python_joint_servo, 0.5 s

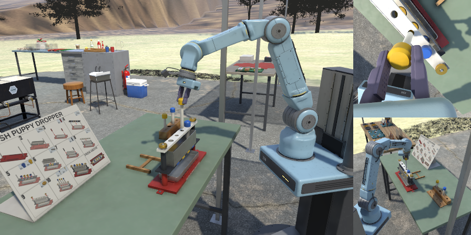R joints -1 18 -11 93 1 63 121, 593 -31 301, 31 14 -94, 42 -91 0, 27. Torso joints 515. Camera 799 1012 596, -17 -93 -33, -98 19 -2
arm.servo_j([-0.019, 0.315, -0.187, 1.623, 0.015, 1.094, 2.109])
arm.gripper.move(0.027)
torso.move(0.515)

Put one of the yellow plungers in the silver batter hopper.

arm.servo_j([-0.015, 0.323, -0.186, 1.637, 0.030, 1.070, 2.105])
arm.gripper.move(0.018)
